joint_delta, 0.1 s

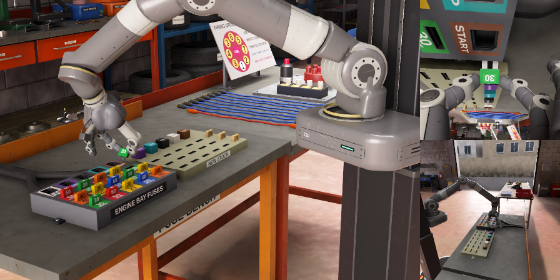R joints 21 56 -35 81 -21 73 2, 395 -494 46, -49 -20 -85, 37 -93 0, 25, tips 0 -26 175, 30 95 176, 0 22 177, -30 94 176. Torso joints 773. Base. Camera 1146 988 563, -55 -78 -29, -82 58 -2

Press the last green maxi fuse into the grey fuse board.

R498502501495499505501485t500508498i500500500m500488496r500500500 B500500500
